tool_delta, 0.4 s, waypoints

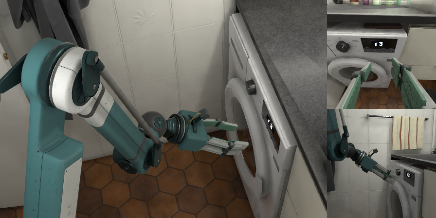R 114 1440 914, 81 56 18, 22 0 -98, 70. Camera 2229, -6 81 58, 100 8 0

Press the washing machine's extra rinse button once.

done
